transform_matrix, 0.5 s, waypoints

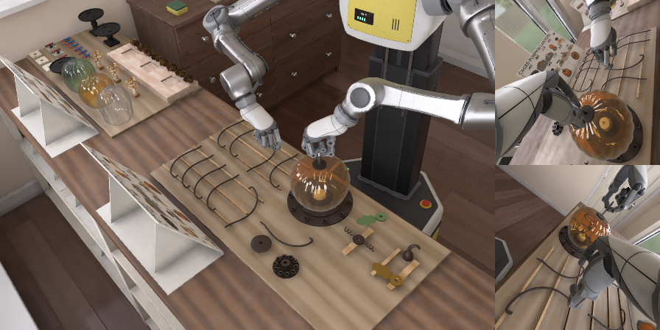R 520 -143 885, 0 2 -100, 21 98 2, 28, tips 15 20 122, 17 81 123, 7 47 80, -11 44 71. L 560 74 978, 5 2 -100, -59 81 -1, 0, tips 18 -41 122, 20 -58 124, 7 -48 68, -11 -47 60. Base. Camera 1386 620 1903, -51 -51 -69, -63 77 -10
right matrix: -0.978 0.210 -0.002 0.520 0.210 0.977 0.024 -0.143 0.007 0.023 -1.000 0.885; gripper: 0.028; thumb: 0.015 0.020 0.122; index: 0.017 0.081 0.123; middle: 0.007 0.047 0.080; ring: -0.011 0.044 0.071
left matrix: -0.805 -0.591 0.049 0.560 -0.591 0.807 0.020 0.074 -0.051 -0.012 -0.999 0.978; gripper: 0.000; thumb: 0.018 -0.041 0.122; index: 0.020 -0.058 0.124; middle: 0.007 -0.048 0.068; ring: -0.011 -0.047 0.060
base: 0.000 0.000 0.000

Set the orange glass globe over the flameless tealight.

right matrix: -0.978 0.210 -0.002 0.520 0.210 0.977 0.023 -0.143 0.006 0.022 -1.000 0.885; gripper: 0.029; thumb: 0.015 0.019 0.122
left matrix: -0.806 -0.591 0.039 0.558 -0.591 0.807 0.012 0.074 -0.038 -0.013 -0.999 0.971; thumb: 0.020 -0.062 0.112; index: 0.023 -0.039 0.112
